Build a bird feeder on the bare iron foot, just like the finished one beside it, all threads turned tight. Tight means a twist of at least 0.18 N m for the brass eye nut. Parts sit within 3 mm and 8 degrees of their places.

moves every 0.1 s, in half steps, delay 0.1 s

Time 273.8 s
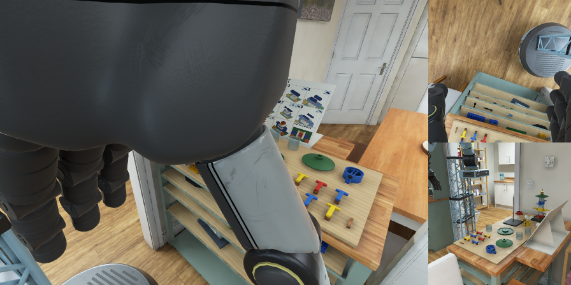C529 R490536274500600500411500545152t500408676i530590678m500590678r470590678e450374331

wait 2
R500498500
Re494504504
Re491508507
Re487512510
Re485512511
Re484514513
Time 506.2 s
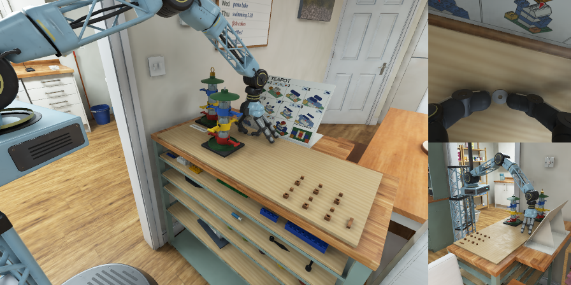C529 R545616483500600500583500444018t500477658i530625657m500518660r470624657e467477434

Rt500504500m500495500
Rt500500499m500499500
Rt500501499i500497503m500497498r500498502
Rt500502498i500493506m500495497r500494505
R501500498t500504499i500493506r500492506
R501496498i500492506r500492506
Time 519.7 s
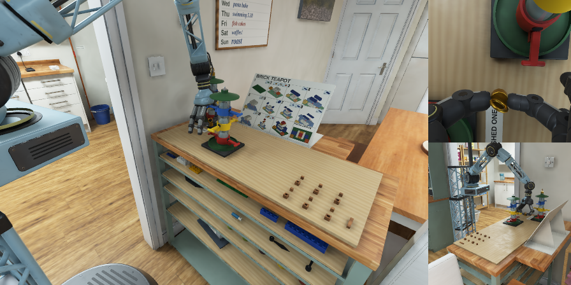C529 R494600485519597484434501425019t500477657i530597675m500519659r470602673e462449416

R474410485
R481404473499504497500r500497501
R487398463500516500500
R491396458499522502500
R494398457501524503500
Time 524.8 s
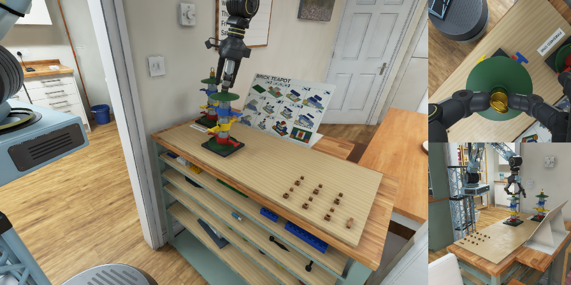C529 R510550453481598501515502599019t500477656i530595676m500519659r470595676e447421389

R500504500502610501500
R500504500500608500500
R500504500500606500500
R500504500500602500500
R500504500502596501500
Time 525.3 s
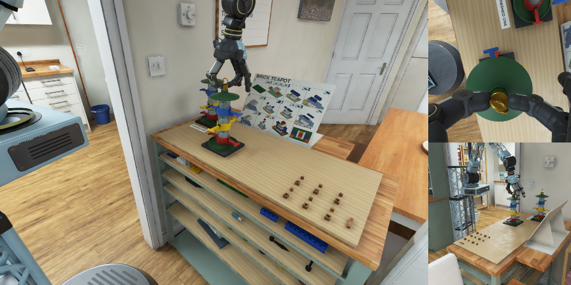C529 R510550453490598516590502543019t500477656i530595676m500519659r470595676e437416390

R500504500500592500500
R500504500500588500500
R500504500500586500500
R500504500500584500500
R500504500500582500500
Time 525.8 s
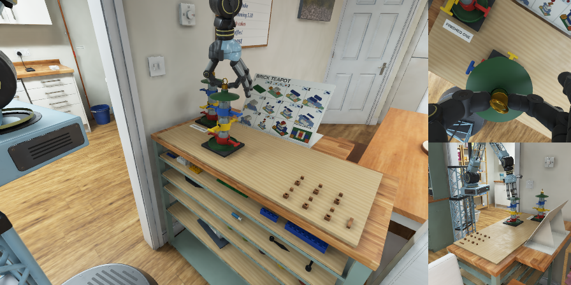C529 R510550453505598519593502465019t500477656i530595676m500519659r470595676e427412395

R500504500500580500500
R500504500500578500500
R500504500500578500500
R500504500500578500500
R500504500500578500500
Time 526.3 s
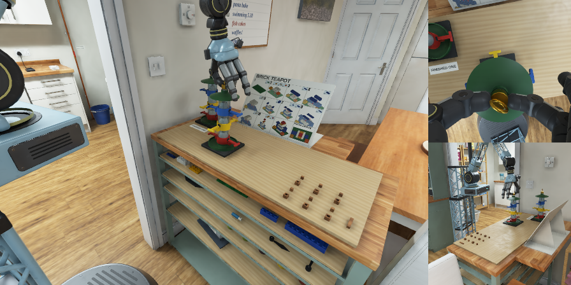C529 R510550453517598510542502409019t500477656i530595676m500519659r470595676e415412407

R498504499500580500500e471516551
R498504499500582500500
R498504499500584500500
R500504500500586500500
R498504499500580500500
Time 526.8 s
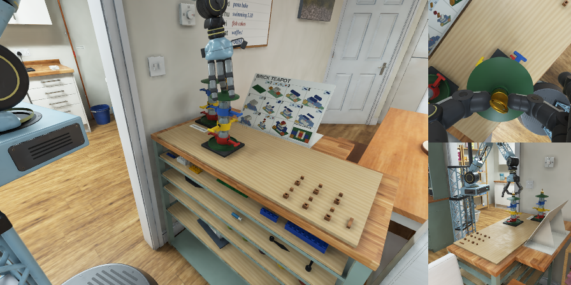C529 R510550453519598497472502404019t500477656i530595676m500519659r470595676e408418421

R498504499500552500500
hold
hold
Rt500514493m500478489
R499504497500496500500t500507497m500489496
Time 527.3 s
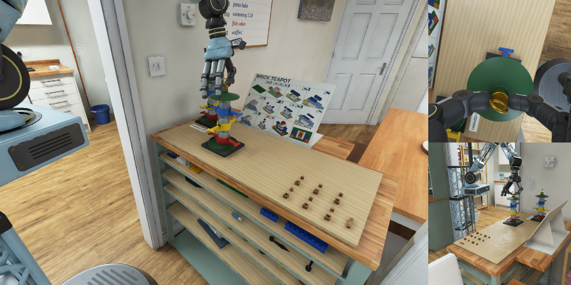C529 R510550453517598491444502417019t500477656i530595676m500519659r470595676e406421426

R499504497500484500500t500499500m500499500
R501504498499456502500m500500501
R501504498501428503500m500501500
R501502498501416503500t500500499
R501498498501416503500t500499500m500501499
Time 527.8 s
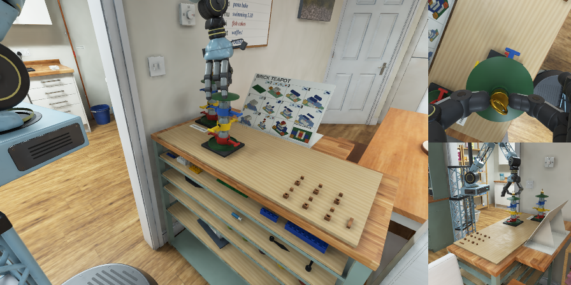C529 R510551453518598496470501405023t500475657i530595676m500521660r470595676e409418420

R498498499501416503500t500499500
R500498500501416503500t500499500
R503498499499418502500
R502498501499418504500
R501500503499418504500
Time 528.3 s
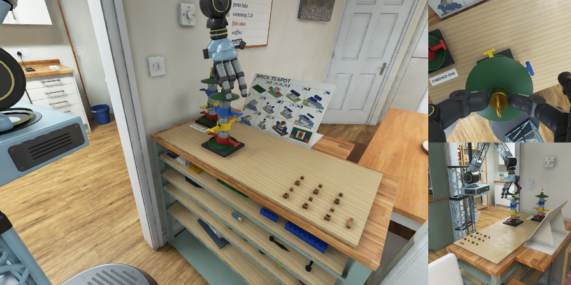C529 R510551453513599509550501413025t500474657i530595676m500522659r470595676e419413404

R502498501499418504500t500501500
R500500500499416502500m500499500
R500500500497412501500
R500500500497410501500
R502498501497408501500
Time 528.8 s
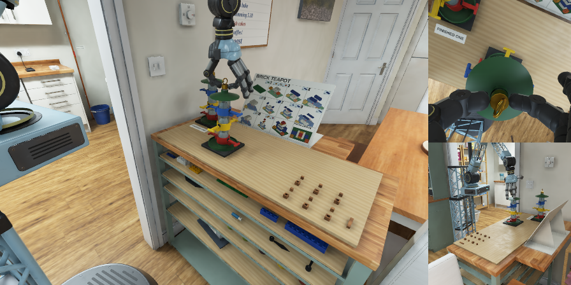C529 R510551453503599513596501472025t500474657i530595676m500522659r470595676e428414397

R500500500497408501500
R499500502497404501500
R499500502496402499500
R501500503496400499500
R500500500496398499500
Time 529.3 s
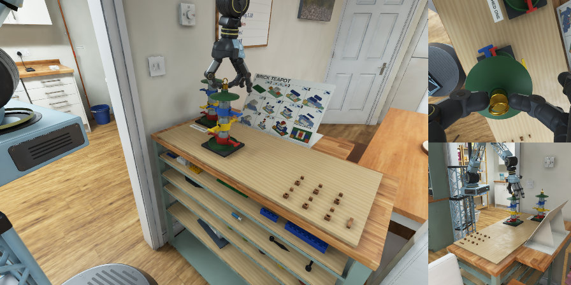C529 R510550454494599508584501554025t500474657i530595676m500522659r470595676e436416393

R500500500499398497500
R500500500499396497500e524508482
R499498502499394497500t500501499
R499500502499394497500
R499500502500394496500
